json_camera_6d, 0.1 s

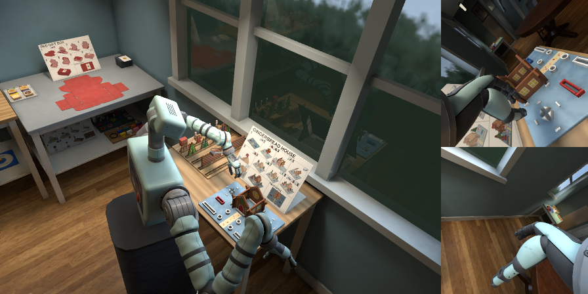R 208 411 1120, -5 77 64, 93 26 -24, 81, tips 13 -10 103, 18 89 104, 3 90 105. L 71 147 1654, 2 82 58, -67 -42 62, 21, tips 13 -23 105, 18 -57 105, 3 -57 105. Base. Camera 1297, 5 -77 -64
{"right": {"position": [0.208, 0.411, 1.120], "rotation": [0.354, -0.582, 0.732, 0.934, 0.263, -0.242], "gripper": 0.081, "thumb": [0.013, -0.010, 0.103], "index": [0.018, 0.089, 0.104], "middle": [0.003, 0.090, 0.105]}, "left": {"position": [0.071, 0.147, 1.654], "rotation": [-0.745, 0.396, -0.537, -0.667, -0.419, 0.616], "gripper": 0.021, "thumb": [0.013, -0.023, 0.105], "index": [0.018, -0.057, 0.105], "middle": [0.003, -0.057, 0.105]}, "base": [0.000, 0.000, 0.000]}

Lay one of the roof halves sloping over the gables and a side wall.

{"right": {"position": [0.208, 0.411, 1.120], "rotation": [0.354, -0.582, 0.732, 0.934, 0.263, -0.243], "gripper": 0.081, "thumb": [0.013, -0.010, 0.103], "index": [0.018, 0.089, 0.104], "middle": [0.003, 0.090, 0.105]}, "left": {"position": [0.046, 0.114, 1.687], "rotation": [-0.747, 0.394, -0.535, -0.664, -0.442, 0.603], "gripper": 0.022, "thumb": [0.013, -0.022, 0.105], "index": [0.018, -0.057, 0.106], "middle": [0.003, -0.057, 0.105]}, "base": [0.000, 0.000, 0.000]}
